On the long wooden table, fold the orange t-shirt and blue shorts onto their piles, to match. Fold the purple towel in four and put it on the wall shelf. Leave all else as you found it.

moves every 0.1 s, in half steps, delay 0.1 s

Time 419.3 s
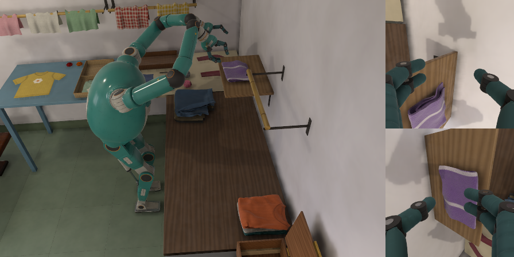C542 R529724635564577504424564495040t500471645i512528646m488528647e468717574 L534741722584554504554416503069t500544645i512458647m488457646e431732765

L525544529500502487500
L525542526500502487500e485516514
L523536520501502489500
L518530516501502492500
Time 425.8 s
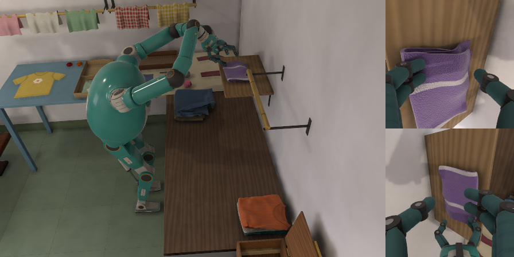C542 R529724635564577504424564495040t500471645i512528646m488528647e468716574 L543752678562579504578438506069t500544645i512458647m488457646e460728729

L492504496
L492504499
L492504499
L492502496
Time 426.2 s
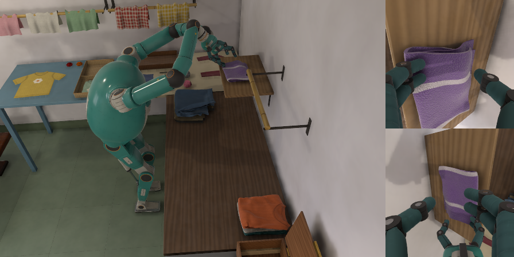C542 R529724635564577504424564495040t500471645i512528646m488528647e468716574 L541753677562579504578438505069t500544645i512458647m488457646e459728730

L492502496
L490502497
L492504499
L492504499
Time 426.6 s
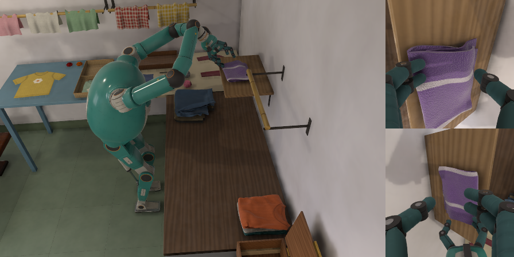C542 R529724635564577504424564495040t500471645i512528646m488528647e468716574 L539754677562579504578438505069t500544645i512458647m488457646e459728730

L490504497
L492504496
L495504497
L497504500
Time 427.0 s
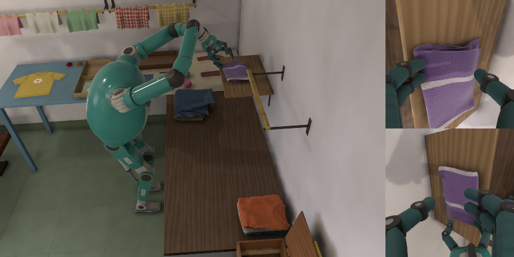C542 R529724635564577504424564495040t500471645i512528646m488528647e468716574 L538754676562579504578438505069t500544645i512458647m488457646e459728731

hold
L500502500
hold
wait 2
L497496500
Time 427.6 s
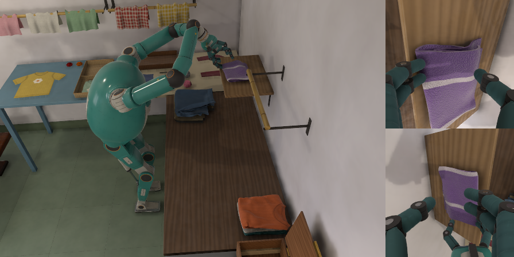C542 R529724635564577504424564495040t500471645i512528646m488528647e468716574 L537755676562579504578438505069t500544645i512458647m488457646e459728731

L494490499
L493482501
L494476502501500502500
L502476503
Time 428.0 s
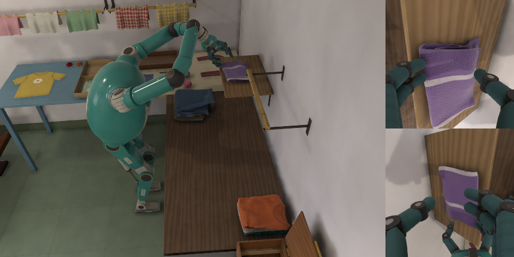C542 R529724635564577504424564495040t500471645i512528646m488528647e468716574 L536752676561579504579438505069t500544645i512458647m488457646e458727731

L512482503
L524488504
L534490504
L536494504
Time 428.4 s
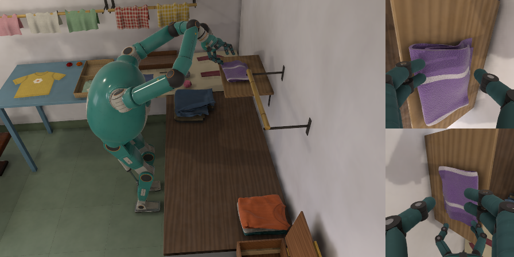C542 R529724635564577504424564495040t500471645i512528646m488528647e468716574 L541748677561579504579439505069t500544645i512458647m488457646e459726728

L535500503
L531504504
L525510503
L515516503
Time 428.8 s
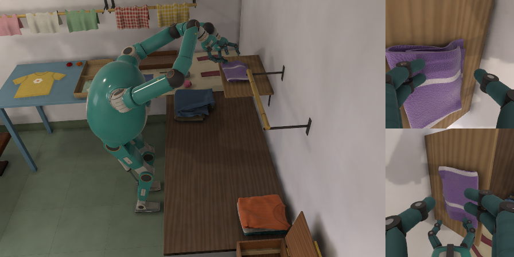C542 R529724635564577504424564495040t500471645i512528646m488528647e468716574 L547749678561579504579439505069t500544645i512458647m488457646e461727724

L506522501
L502520499
L500514500
L500508500
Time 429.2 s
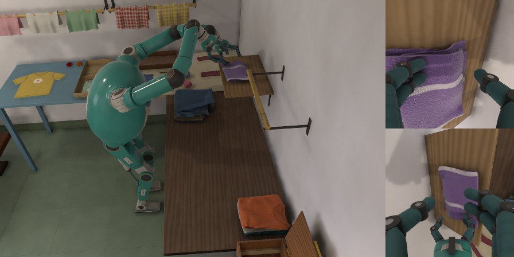C542 R529724635564577504424564495040t500471645i512528646m488528647e468716574 L548753678561579504579439505069t500544645i512458647m488458646e462729725

Li500499500
hold
Lm500499500
Li500498500
L500502500m500498500
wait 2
L500504500i500497500
hold
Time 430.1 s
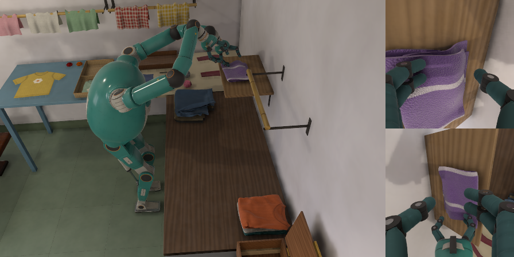C542 R529724635564577504424564495040t500471645i512528646m488528647e468716574 L548753678561579504579439505069t500544645i512458646m488458646e462729725

Lm500497500
hold
Li500496500m500497501
Lm500496501
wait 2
L499502498i500495501
L496502498m500496500
L490504497
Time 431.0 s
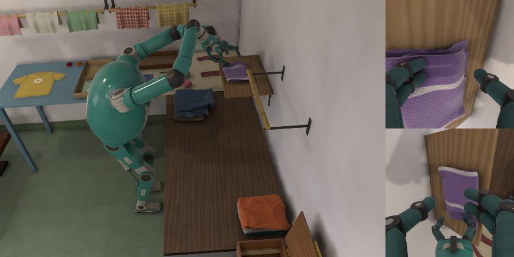C542 R529724635564577504424564495040t500471645i512528646m488528647e468716574 L548753678561579504579439505069t500544645i512457647m488458647e462729725

L490504497
L490502497
L490502497i500495500
L490504497
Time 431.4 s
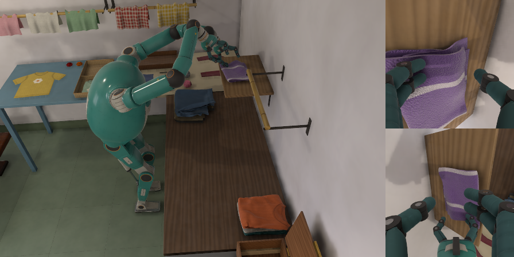C542 R529724635564577504424564495040t500471645i512528646m488528647e468716574 L546753677561579504579439505069t500544645i512458647m488458647e461729726

L490504497m500495499
L490502497
L490502497i500495499
L489504496
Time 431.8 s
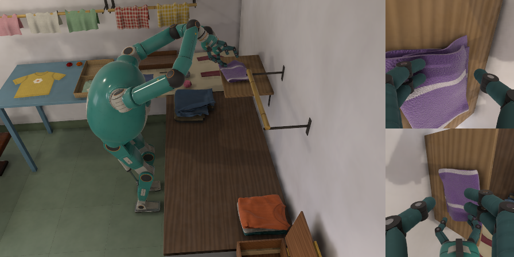C542 R529724635564577504424564495040t500471645i512528646m488528647e468716574 L544753677561579504579439505070t500544645i512457647m488457646e461728727

L489504496m500496500
L490502497
L490502497
L490504497
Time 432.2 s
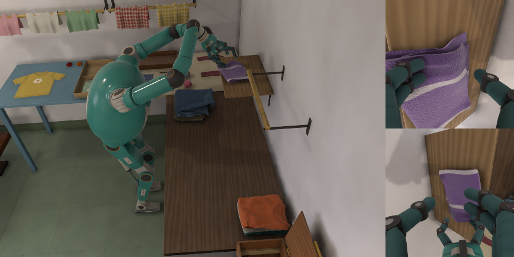C542 R529724635564577504424564495040t500471645i512528646m488528647e468716574 L542753676561579504579439505070t500544645i512457646m488457646e460728728

L490504497
L490502497m500496501
L490502497i500496501
L493504498
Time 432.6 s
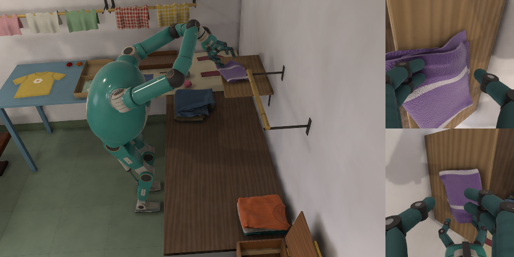C542 R529724635564577504424564495040t500471645i512528646m488528647e468716574 L540753676561579504579439505071t500544645i512456646m488456647e460728729

Lm500497500
hold
L499504498
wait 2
R500504500500500503500t500499500i500501500m500501500 L499500498t500495500i500504500m500504500
R503508500499498506500 L499496498
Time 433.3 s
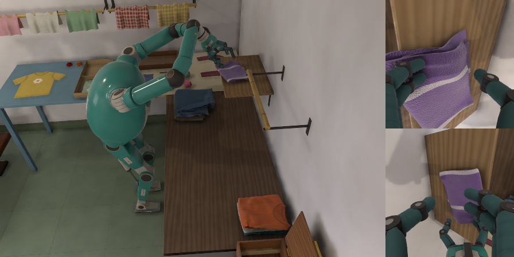C542 R529724635564577504423564495040t500471645i512528646m488528647e468716574 L539753675561579504579439505068t500543645i512458647m488458647e460728729

R506516501499496508500 L500488500500500503500t500498500i500501500m500501500
R507524502500494510500 L502482499t500493499i500506499m500506499
R508530504498492514500 L502478499499500506500t500498500i500502500m500502500
R511534504498492517500 L501478502501500507500t500493500i500506500m500506500
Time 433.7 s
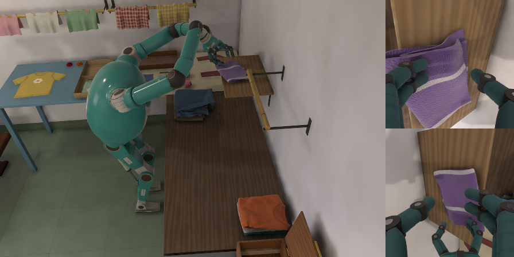C542 R530729636557582506419557491042t500470645i512529646m488529647e469719575 L539750675559581504581441505057t500537645i512463646m488463646e460726727

R511534504496492518500 L501482502499498508500t500502500i500499500m500499500
R512532503496490518500 L499492498497496512500t500503500m500498500
R515528503496490518500 L489498496496490518500i500498500
R516526505496490518500 L481502495496486521500
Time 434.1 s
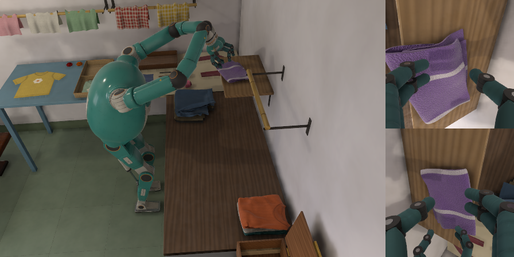C542 R532735637546588508413547485042t500470645i512529646m488529647e471721578 L539748675552585504585448508058t500538645i512463646m488463646e460725724

R518526506495490519500 L472504494496484524500
R519524505494490518500 L466508496496484524500
R518522504495490516500 L465510494496484524500
R516522505495490516500 L468510495497484525500
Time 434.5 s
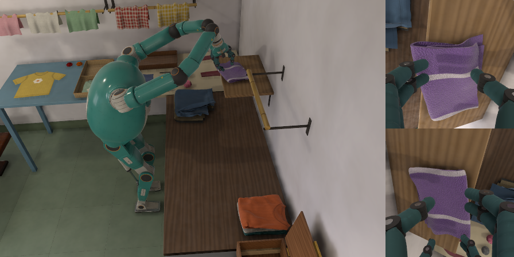C542 R536741638531595508409532475042t500470645i512529646m488529647e471722589 L531749674534594506591465522060t500539645i512462646m488462646e462723717

R512526503494490518500 L475510494495484526500
R508528501495490516500 L485512497496486524500
R504532502497494510500 L493514498497492512500e502494486
R501532502 L497516500e498492504
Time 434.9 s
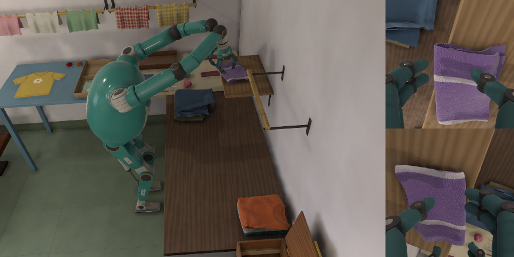C542 R538747639520598507408521468042t500470645i512529646m488529647e470723598 L527752673519598506593480531060t500539645i512462646m488462646e462723712

R500532497 L498516501500500500500
R500528497 L500516500
R500522500 L503512500
R501512502 L501508502
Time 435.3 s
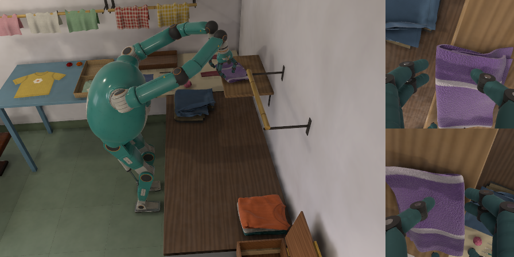C542 R538753638520598506408521468042t500470645i512529646m488529647e473727593 L527755673519598506593480531060t500539645i512462646m488462646e462723714

hold
R498502501
hold
hold
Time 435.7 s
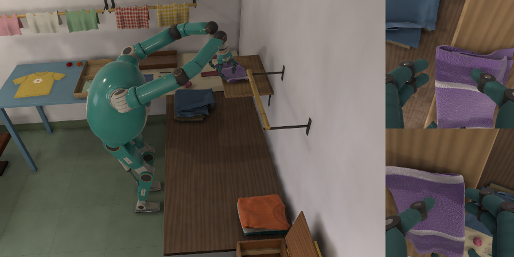C542 R538754639520598506408521468042t500470645i512529646m488529647e473728593 L527755673519598506593480531060t500539645i512462646m488462646e462723714

R500504500 L502504499
R500510500 L502510499
R500514500 L499514498
R500516500 L499516498
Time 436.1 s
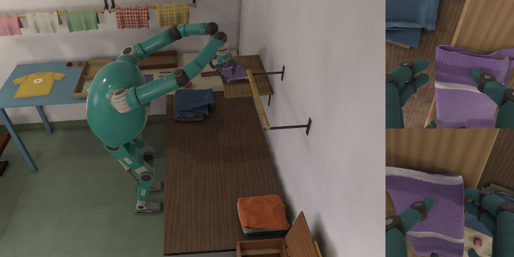C542 R538756639520598506407521468042t500470645i512529646m488529647e474729592 L527757673519598506593480531060t500539645i512462646m488462646e463724715

R500516500 L500516500
R499516498 L500516500
R499512498 L500514497
R500510500e501498494 L500512497
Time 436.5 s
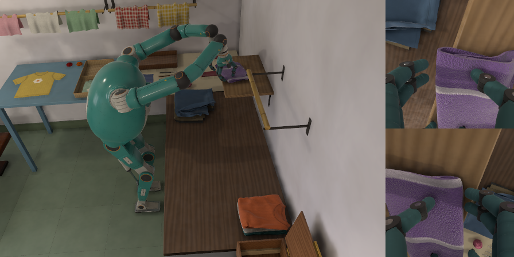C542 R538759638520598506408521468042t500470645i512529646m488529647e474731590 L527761673519598506593480531060t500539645i512462646m488462646e463726716

hold
hold
hold
R500502500
R500504500 L500502500t500499501
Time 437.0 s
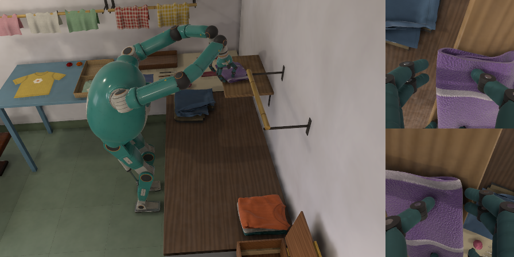C542 R538760638520598506408521468042t500470645i512529646m488529647e474731589 L527761673519598506593480531060t500540645i512462646m488462646e463726716

R500504500 L500504500
R501504502
R501504502
R501506502 L501504502
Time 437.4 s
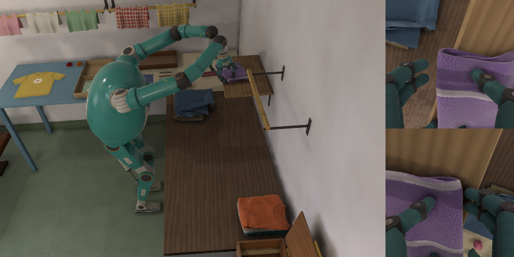C542 R538760639520598506408521468042t500470645i512529646m488529647e474731589 L527761673519598506593480531060t500539646i512462646m488462646e463726716

Lt500499500
R503506500
hold
Rt500500501
L502504499
Lt500499499
Rm500500501
hold
Rt500505500i500497501m500497501 Lt500495500i500504500m500504500
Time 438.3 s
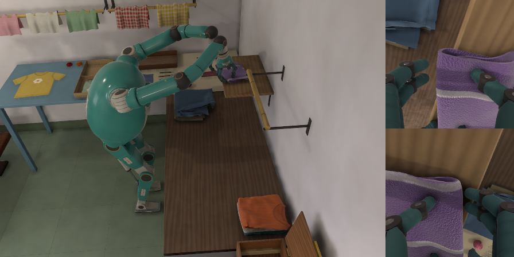C542 R538760639520598507408521468041t500470646i512529646m488529646e474731589 L527762673519598506593480531060t500539645i512462646m488462646e463726716

R504504502t500506499i500496500m500495500 L504502502i500505500m500505500
R507504502t500506499i500495500m500495500 L507502502i500505500m500505500
R507502502t500506500i500495500m500495500 L507502502t500495500i500505500m500505500
R506502501t500505500i500495500m500495500 L506502501t500495500i500505500m500505500
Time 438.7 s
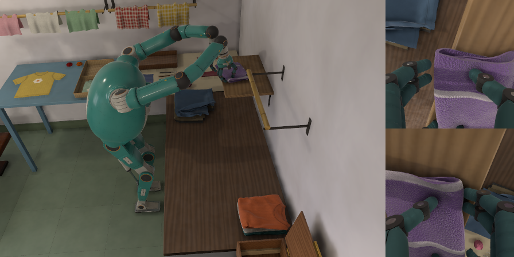C542 R539760639520598507408521468032t500475646i512524647m488524647e474731591 L528762673519598506593480531051t500535645i512467647m488467646e463726716

R507502502t500505500i500495500m500495500 L507502502t500495500i500505500m500505500
R507502502t500506500i500495500m500495500 L507502502i500505500m500505500
R507502502t500506500i500495500m500494500 L507502502t500496500i500505500m500505500
R507504502t500506500i500494500m500494500 L507504502t500496500i500505500m500505500
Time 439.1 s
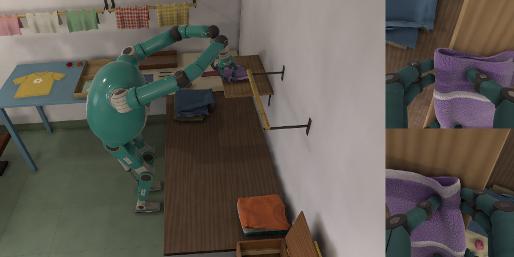C542 R540760639520598507408521468025t500478646i512521647m488521647e474731592 L529761673519598506593480531042t500532645i512473647m488472646e463726715

R508504501t500502499i500494499m500493499 L507504502t500496500i500505500m500505500
R510504503i500494499m500492499 L508504504t500496500i500505500m500505500
R510504503i500494499m500492499 L510504503t500496500i500505500m500505500
R510504503i500494500m500493499 L510504503t500496500i500505500m500505500
